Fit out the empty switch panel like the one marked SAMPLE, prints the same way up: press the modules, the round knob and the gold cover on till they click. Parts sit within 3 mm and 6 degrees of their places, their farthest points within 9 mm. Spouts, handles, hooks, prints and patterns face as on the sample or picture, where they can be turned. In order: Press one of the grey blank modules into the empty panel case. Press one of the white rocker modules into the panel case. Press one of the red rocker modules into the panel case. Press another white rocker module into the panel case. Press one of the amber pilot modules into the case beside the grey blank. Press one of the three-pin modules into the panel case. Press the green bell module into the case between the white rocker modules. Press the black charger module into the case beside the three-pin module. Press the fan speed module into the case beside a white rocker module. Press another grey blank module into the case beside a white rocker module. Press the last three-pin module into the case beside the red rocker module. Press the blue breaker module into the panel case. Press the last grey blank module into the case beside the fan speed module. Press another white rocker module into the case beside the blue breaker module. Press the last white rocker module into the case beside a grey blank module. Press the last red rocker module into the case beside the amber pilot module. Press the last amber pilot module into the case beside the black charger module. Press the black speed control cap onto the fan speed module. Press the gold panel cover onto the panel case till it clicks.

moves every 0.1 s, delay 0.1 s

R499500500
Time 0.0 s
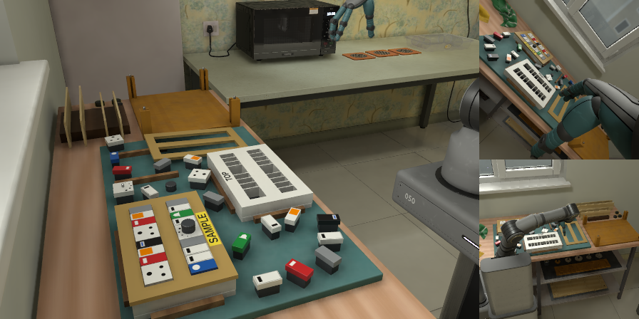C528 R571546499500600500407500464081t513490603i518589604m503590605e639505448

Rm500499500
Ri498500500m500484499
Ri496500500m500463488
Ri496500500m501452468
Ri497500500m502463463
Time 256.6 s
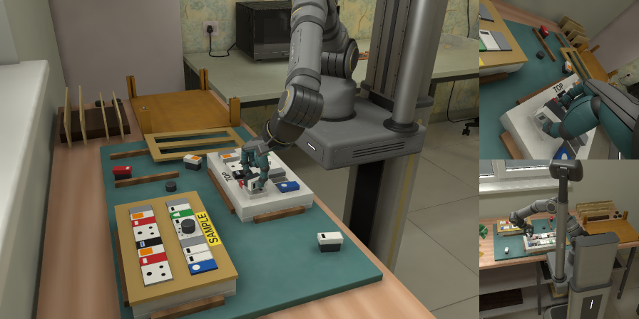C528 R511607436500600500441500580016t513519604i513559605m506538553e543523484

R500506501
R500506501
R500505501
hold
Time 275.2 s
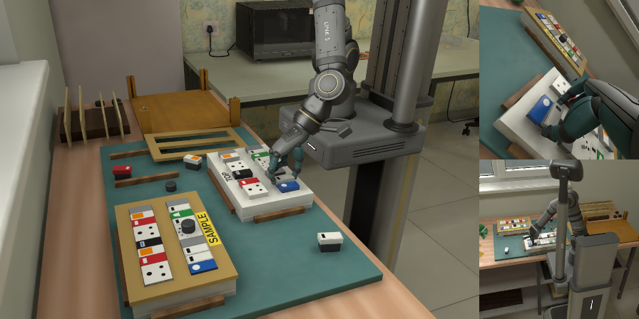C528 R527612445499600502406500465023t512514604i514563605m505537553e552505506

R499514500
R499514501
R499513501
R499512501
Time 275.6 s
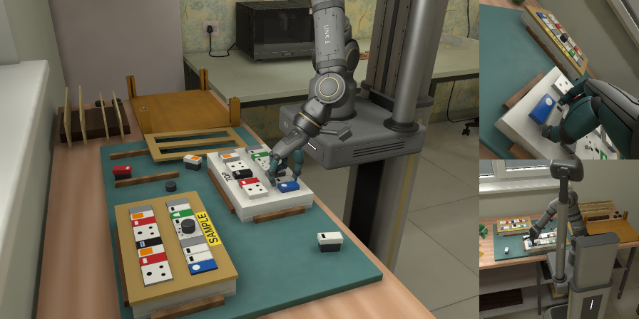C528 R527614445499600502406500465024t511514604i513562605m505537553e551506505

R500510501
R500506501
R500502501
R500501501
hold
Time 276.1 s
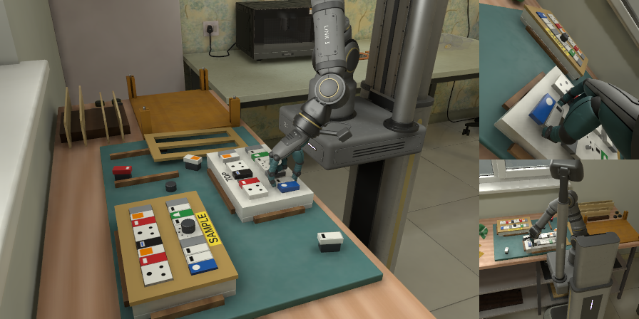C528 R527613445499600502406500465024t511514604i513562605m505537553e551506505

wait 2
R499500501t503528493i503473492
R499499501t501510499i501491499
Rt500499500i501500500
Rt500499500i501501500
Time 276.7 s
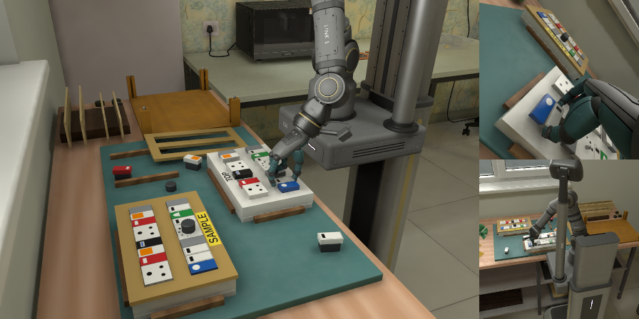C528 R527613445499600502406500465025t511513604i512563605m505537553e552506506

Rt500499500i500502500
R500498501t500498500i500502500
R500495501t500494500i500505500m500500501
R499492500t501496500i500505500m500499505
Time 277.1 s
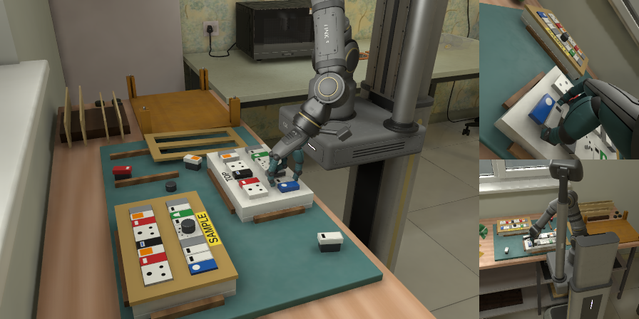C528 R527613445500600502406501465030t511509604i513567605m505537553e552505506

R499489500t502499500i500503500m500500505
R499488500m500500505
R500490501t501502500m500500505
R500494501
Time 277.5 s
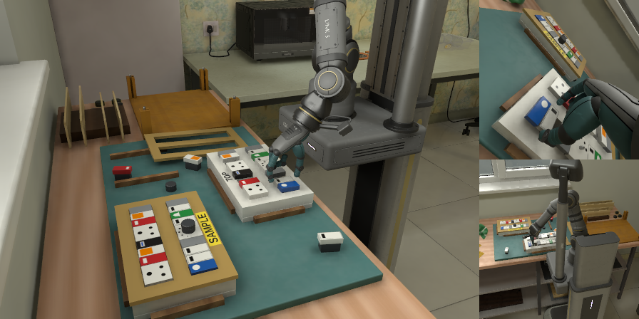C528 R527609445500600502406500465033t513508604i513570605m505537559e554504508

Rm500500503
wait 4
R498500500
hold
hold
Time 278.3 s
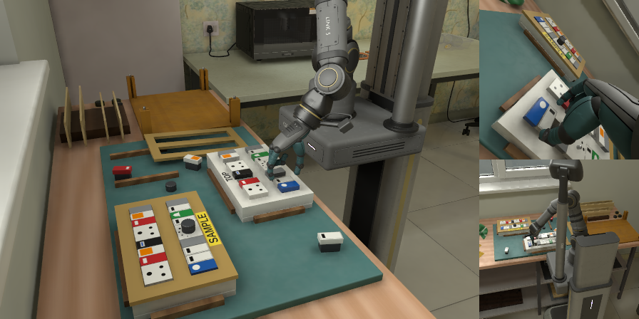C528 R527609445500600502406501465032t513509604i513570605m505537562e554504509

R499499501
hold
hold
hold
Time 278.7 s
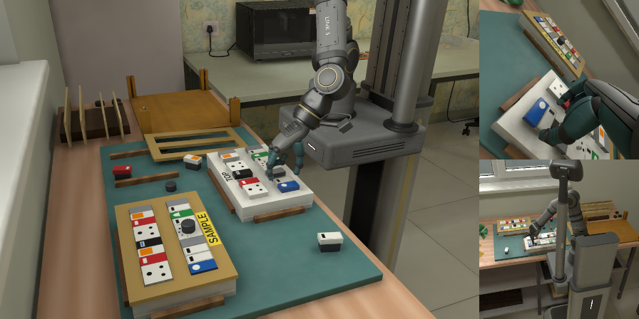C528 R527609445500600502406501465032t513509604i513570605m505537562e554504509

R500500502499500500500t500506500i500494500
R501501503498500499500t500511500i500489500
Rt500512500i500488500
R500501502498500500500t500510500
R500502501499500500500t501507499i501492498m500500499
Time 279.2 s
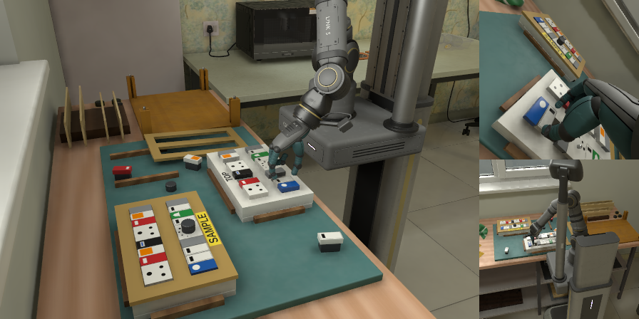C528 R528609445500600501406501465017t513519604i513559605m505537562e555504509

R500504501t500499500i500498500m500500501
R500508501t500501500m500500501
R499512501t501511497i501489497m500500499
R499512500t500501500i500499500m500500499
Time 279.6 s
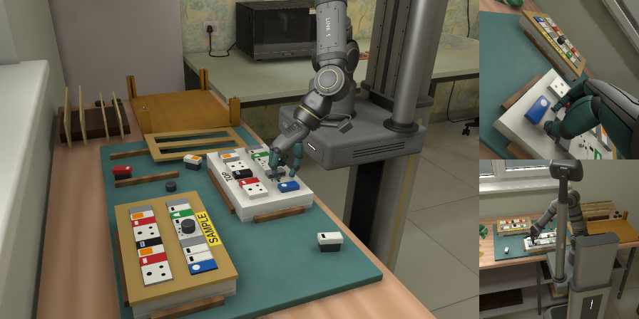C528 R528610445500600500406500465011t513522604i513555605m505537562e554504508

R500513501t500505499i500495499
R500512501t501511497i501490497m500500498
R500510501t502518494i503483493m500500497
R499504501i503483494
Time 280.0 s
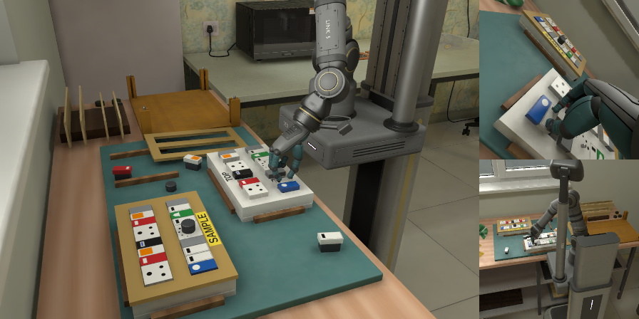C528 R528611445500600499406500465004t513527603i513549603m505537561e553504508

R497496500t502513496i501492497m500500497
R496494500t500491504i497515506m500500503
Rt500489504m500500502
Rt500491503m500501503
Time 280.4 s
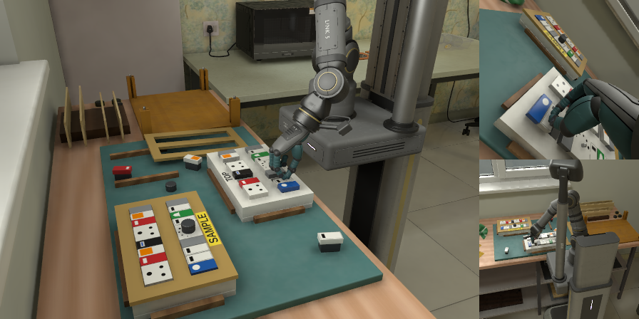C528 R527611445501600500406501465000t513530603i514546603m505536560e554504509

Rm500500502
R499499500i500502500
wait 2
R501499496
R503499491
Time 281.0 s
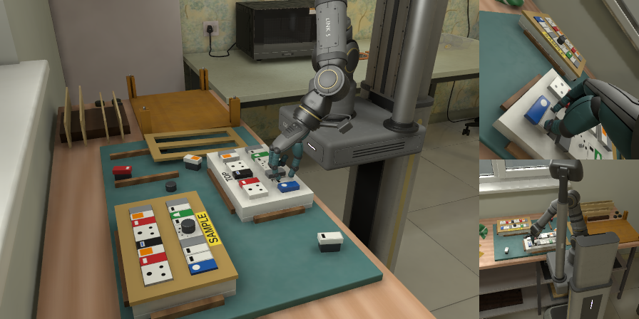C528 R528610445500600500406500465010t513523605i513555606m505537562e554504509

R504499486
R504499485
R503501489
R501503494
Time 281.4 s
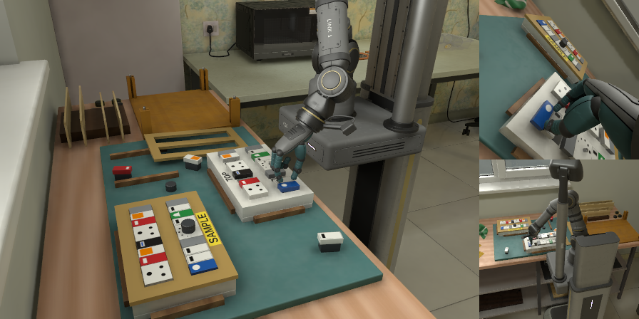C528 R529610441500600500406500465010t513523605i513555606m505537562e553505506

R500507498
R499510500
R500511501
R500513501
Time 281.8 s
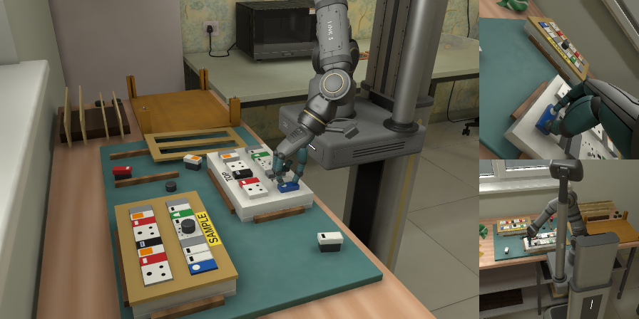C528 R529610440500600500406500465010t513523605i513555605m505537562e552506505

hold
R499511501t500501500
R499505501
R499499501
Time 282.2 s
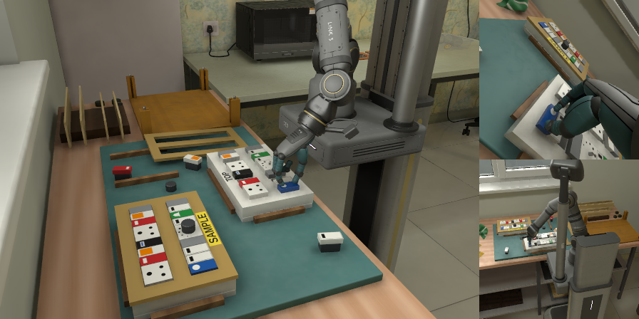C528 R529611440500600499406500465010t512523604i513555605m505537562e552506505

R500497501
hold
hold
hold
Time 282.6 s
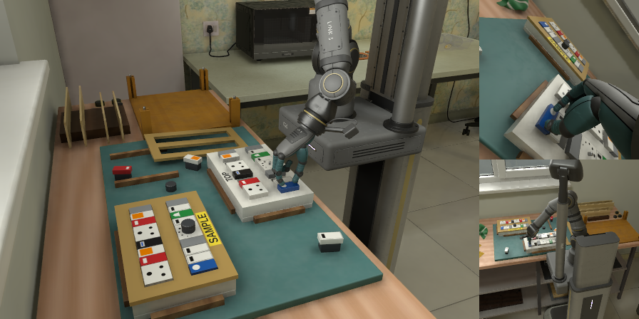C528 R529610440500600500406500465009t513524604i513555605m505537562e553506506

hold
Rt500499500
R499498500t500494500i500505500
R499496500t500489500i500511500
R501494496500501500500t500485500i500515500
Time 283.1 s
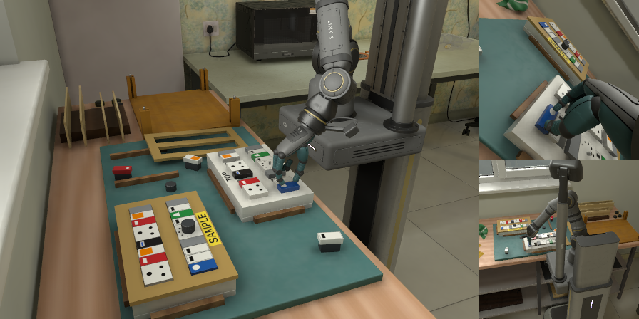C528 R529609440500600500406500465016t513519605i513559606m505537562e553505506

R504492489500503500500t500488500
R509492477500505500500
R515493461500508500500
R520495449500511500500
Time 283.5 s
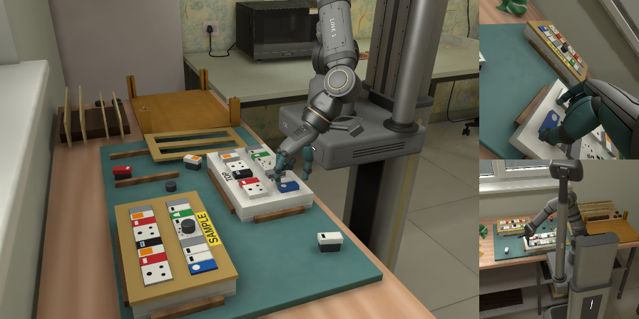C528 R532607434500600500405500469033t512508605i513570606m505537562e552507502

R524498441500512500500
R525500438499512500500
R525502439499512500500
R522504446499511500500
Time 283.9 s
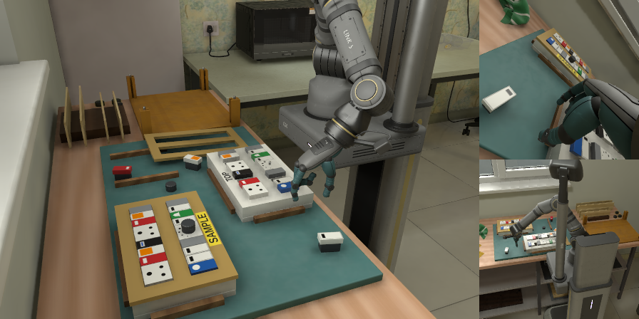C528 R540607415500600500402500482034t513508605i513571606m505537562e550518487

R518507457499510500500
R512508470499507500500
R506508483
hold
